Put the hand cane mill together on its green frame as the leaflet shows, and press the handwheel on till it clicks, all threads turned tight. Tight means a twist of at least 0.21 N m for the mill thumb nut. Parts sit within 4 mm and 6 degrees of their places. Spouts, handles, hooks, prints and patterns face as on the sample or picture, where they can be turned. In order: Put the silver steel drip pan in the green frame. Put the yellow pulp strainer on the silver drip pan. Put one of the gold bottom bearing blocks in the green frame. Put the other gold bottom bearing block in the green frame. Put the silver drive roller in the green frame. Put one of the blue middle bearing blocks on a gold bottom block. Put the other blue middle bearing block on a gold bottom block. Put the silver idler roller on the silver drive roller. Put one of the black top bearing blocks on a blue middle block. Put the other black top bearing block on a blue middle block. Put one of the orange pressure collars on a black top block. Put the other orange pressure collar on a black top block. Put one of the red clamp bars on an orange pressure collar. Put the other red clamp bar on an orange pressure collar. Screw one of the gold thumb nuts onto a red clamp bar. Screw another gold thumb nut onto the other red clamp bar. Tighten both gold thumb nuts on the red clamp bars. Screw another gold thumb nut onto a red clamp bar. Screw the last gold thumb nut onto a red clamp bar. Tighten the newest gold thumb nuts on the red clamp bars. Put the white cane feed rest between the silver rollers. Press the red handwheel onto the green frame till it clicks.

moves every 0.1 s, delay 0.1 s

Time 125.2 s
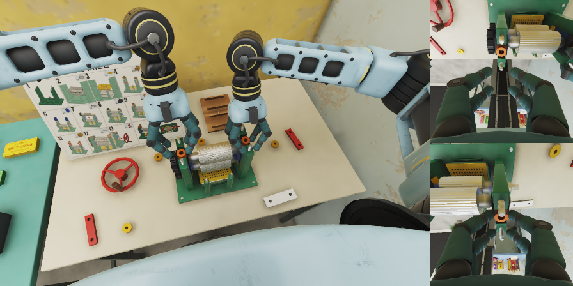C561 R521613312511592464598497521018t519483631i519517631m481517631r481483631e587561308 L479597302509593464598499522027t518522631i519478631m481478631r481521631e409541283

hold
Rt499501499
Rt499496499i500504499m500505500r500495500
Rt499495499
R500499499t500495500i500505500
R500498499
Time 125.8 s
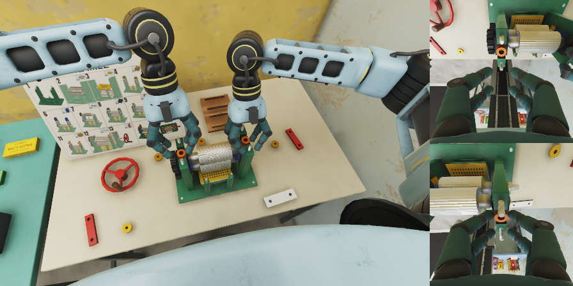C561 R521613312511592464598497521023t518480631i519519630m481520631r481480631e587561308 L479597302509593464598499522027t518522631i519478631m481478631r481521631e409541283

R500496498t501499501i500501501
R500492498
R499485499
R499472499e498487503
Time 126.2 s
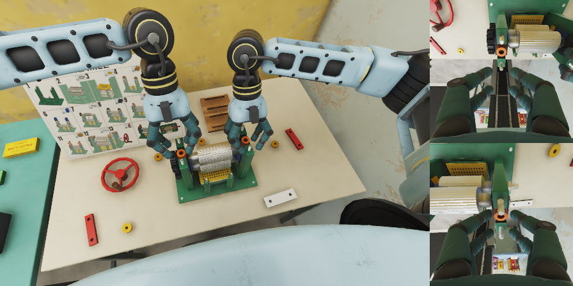C561 R521612312511592464598497521028t519477631i519522631m481522631r481478631e587561308 L479597302509593464598499522027t518522631i519478631m481478631r481521631e409541283

R499463499e498477504
R500463498501500500500e500473503
R500471498 L499500498
R500482498
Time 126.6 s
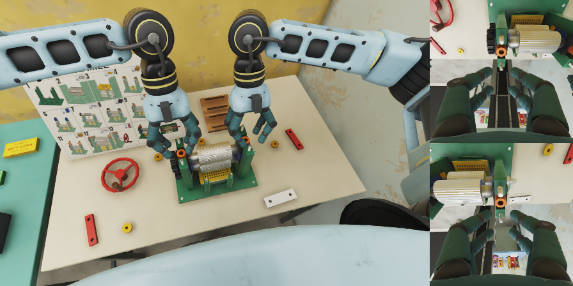C561 R521602312511593464598497521028t519477632i519522631m481522631r481478631e587555309 L479598302509593464598499522027t518522631i519478631m481478631r481521631e409541283

hold
hold
hold
hold
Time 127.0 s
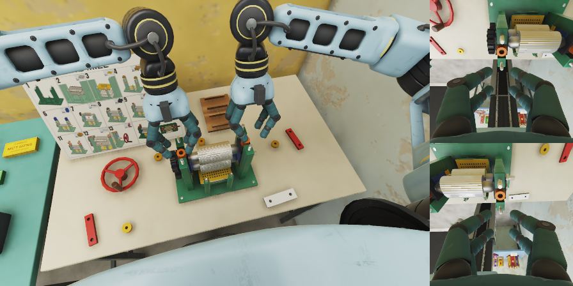C561 R521597312511593464598497521028t519477632i519522631m481522631r481478631e588552309 L479597302509593464598499522027t518522631i519478631m481478631r481521631e409541283

B499504500
B494515500
B489530499
B484542498
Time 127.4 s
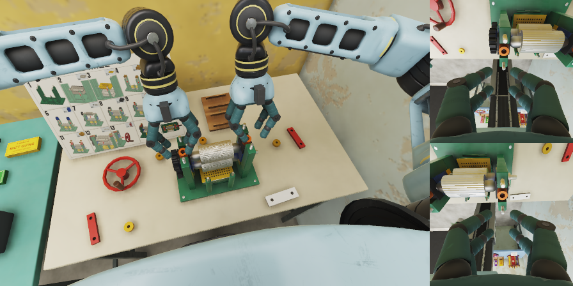C561 R520598311511593464598497521028t519477632i519522631m481522631r481478631e586552308 L479597302508593464598500522027t518522631i519478631m481478631r481521631e407541281

R493497495 B482549498
B482549498
B485542499
B489529499
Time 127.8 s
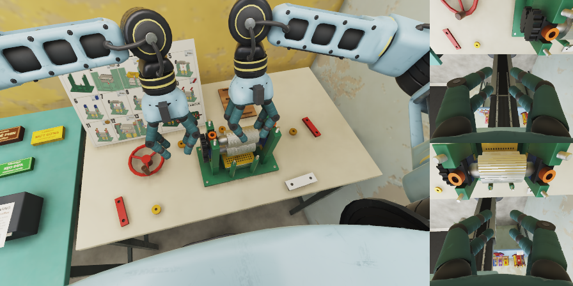C561 R521597312512593465598496521028t519477632i519522631m481522631r481478631e591552312 L479597302509593465598499522027t518522631i519478631m481478631r481521631e412541285

B495513500
hold
hold
hold
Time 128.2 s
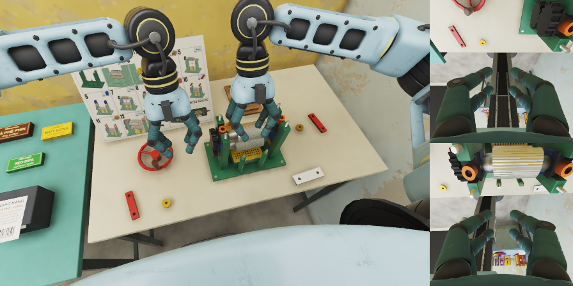C561 R521597313511593464598496521028t519477632i519522631m481522631r481478631e589552310 L480597303509593465598499522027t518522631i519478631m481478631r481521631e410541284

hold
hold
hold
hold
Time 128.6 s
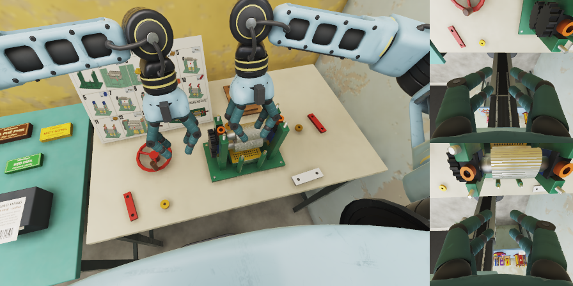C561 R521597312511593464598496521028t519477632i519522631m481522631r481478631e588552309 L479597302509593465598499522027t518522631i519478631m481478631r481521631e409541283

hold
hold
hold
hold
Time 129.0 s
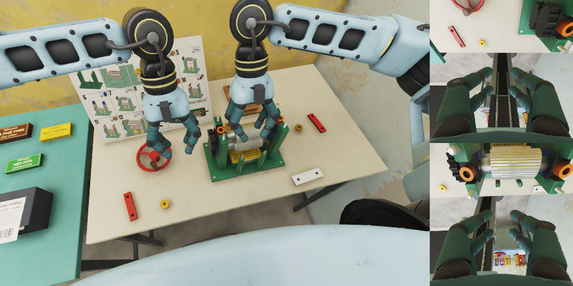C561 R521597312511593464598497521028t519477632i519522631m481522631r481478631e587552309 L479597302508593464598499522027t518522631i519478631m481478631r481521631e408541283

R500493499t500499500i500502500m500502500r500498500 L495504497501499500500t500502500i500499500m500498500r500502500
R504487502 L490510495502499501500
R516482509502499501500r500499500e512486494 L480520490505497502500m500499500e493503496
R529483517504498502500e522484487 L470530486507496503500i500499500e472507483
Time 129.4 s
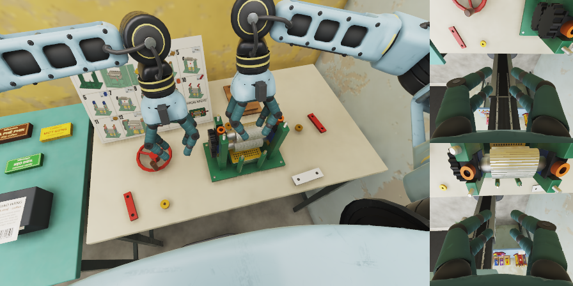C561 R521595312511593464598497521030t519477632i519523631m481523631r481477631e588551309 L477599301508594466597500522030t518523631i519477631m481477631r481523631e407541282

R545494526506497503500e533488479 L459540481509494504500
R556506533507497503500 L452548478511493504500
R562517537508497503500 L449552477512493505500
R565522540509496503500 L448553476512493505500
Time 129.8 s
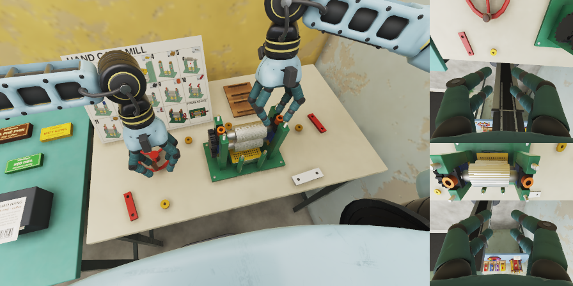C561 R536594322508595471597499524031t519476632i519524631m481524631r481477631e597547303 L464613297506597476596501529031t518524631i519477631m481477631r481523631e397544275

R566524540509496503500 L448554476512493505500
R566524540509496503500 L448554476512493505500
R566525539509496502500 L450554477512493504500
R565527539509496502500 L454553478511493504500
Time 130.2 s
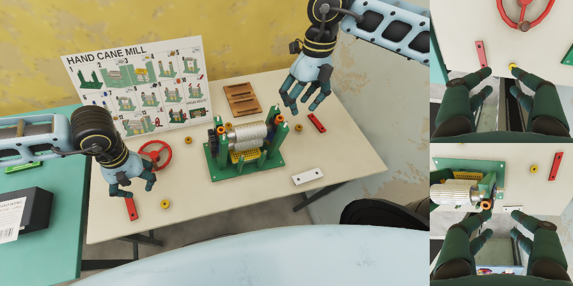C561 R554601333505598479596501527031t519476632i519524631m481524631r481477631e608550293 L449629291503599489593501536031t518524631i519477631m481477631r481523631e384550262

R564530538509496502500 L465548483508495503500e486514472
R563534538509496502500 L477542489506497502500
R561540537509496502500 L488531494
R558546535509496502500 L495521497
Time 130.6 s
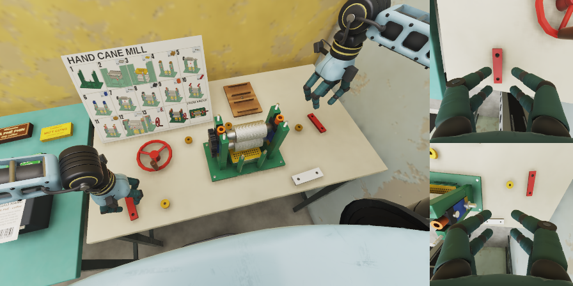C561 R575610347503599487595501531031t519476632i519524631m481524631r481477631e612552287 L436645286501600499591500542031t518524631i519477631m481477631r481523631e378555251

R552553531508497501500 L499512498
R545559526508497501500
R535564520
R526564514505498500500 L499500499
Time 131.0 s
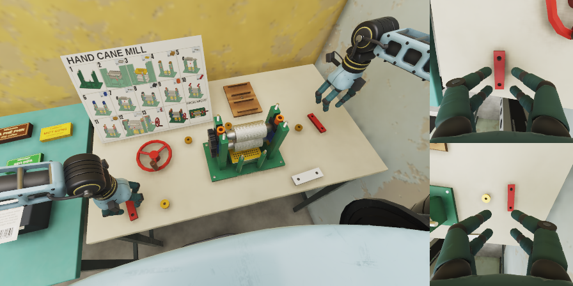C561 R595629358500600496594501535031t519476632i519524631m481524631r481477631e612555287 L435651285500600500591500542031t518524631i519477631m481477631r481523631e378557251

R516555509
R509543504
R503531501
R501521500502500500500
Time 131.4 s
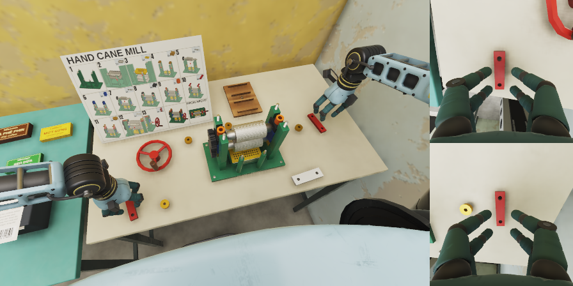C561 R600646362500600499593501536031t519476632i519524631m481524631r481477631e608561291 L435651285500600500591500542031t518524631i519477631m481477631r481523631e378557251

R500512500
R499505499
hold
hold
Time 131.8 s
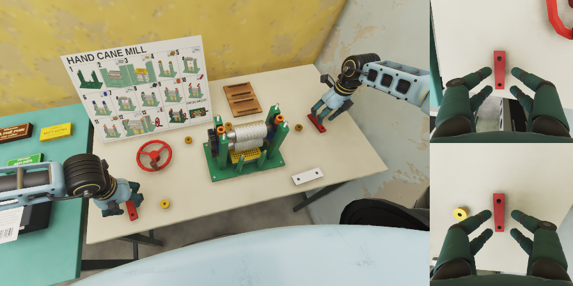C561 R600651362500600500593500536031t519476632i519524631m481524631r481477631e606564292 L435651285500600500591500542031t518524631i519477631m481477631r481523631e378557251

hold
L498505499500499500500
L497511498
L497517498
L498520498t500495500i500506500m500504500r500496500
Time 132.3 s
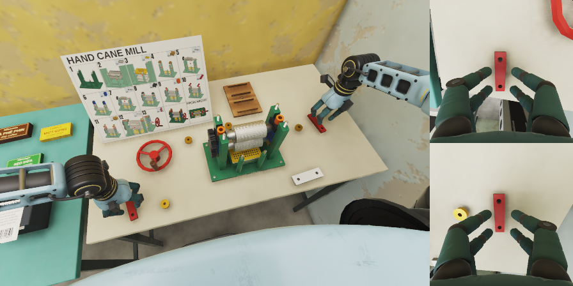C561 R600651362500600500593500536031t519476632i519524631m481524631r481477631e606564292 L434653285500600500590500543031t518524631i519477631m481477631r481523631e378558251

L499519499
L500514499m500504500r500496500
L499508499t500496500i500505500m500504500r500496500
Lt500496500i500501499m500504500r500496500
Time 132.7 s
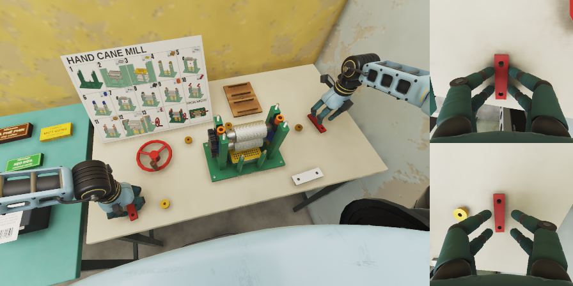C561 R600651362500600500593500536031t519476632i519524631m481524631r481477631e606564292 L434659285500600500590500543021t518519631i519482631m481480631r481520631e379561252

Lt500499500i500502499m500501500r500499500
Lt500495498i500511496m500509497r500491497
Lt500489496i500521492m500518493r500483493
L499500499t500485494i500525489m500523490r500478490
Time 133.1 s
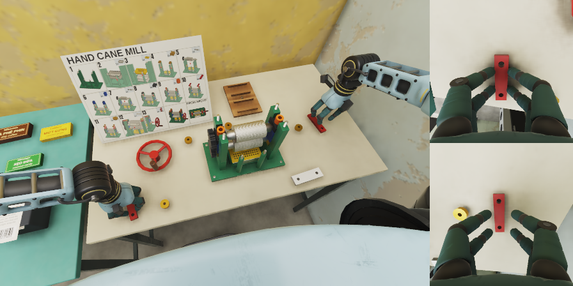C561 R600651362500600500593500536031t519476632i519524631m481524631r481477631e606564292 L434659285500600500590500543018t518517631i519483631m481483631r481517631e379561253

L500495499
L500487499m500521490
L502472500i500522490
L506459503t500486494e496481497
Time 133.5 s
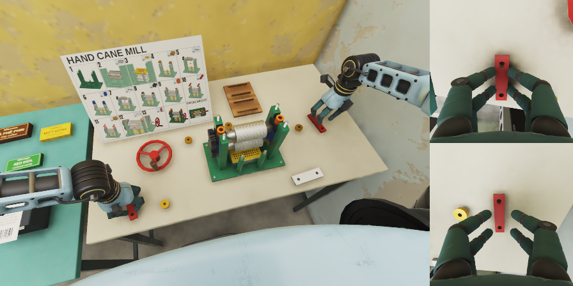C561 R600651362500600500593500536031t519476632i519524631m481524631r481477631e606564292 L434657285500600500590500543016t518517630i519484630m481484630r481517630e379560252

L518448509500502500500
L531444517500503500500
L544445524499504500500
L552450529499505500500
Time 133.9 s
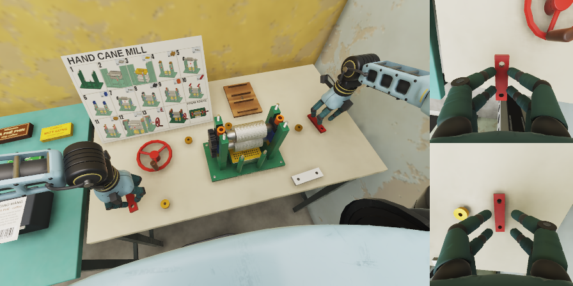C561 R600651362500600500593500536031t519476632i519524631m481524631r481477631e606564292 L439643288500600501591499542016t518517630i519484630m481484630r481517630e379555253

L556453531500505500500
L558455531500505500500e541482549
Re499499502 L558455531500505500500e545481546
L558456531500506500500e549481542
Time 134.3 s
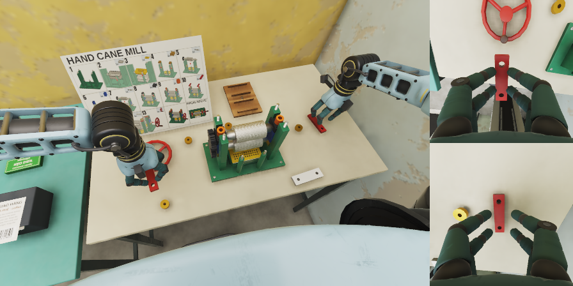C561 R600651362500600500593500536031t519476632i519524631m481524631r481477631e606563292 L459625299500600500593500536016t518517630i519484630m481484630r481517630e389549268

L558455532500506499500
L558456532501506499500
L558456531501505499500
L558456531501505499500
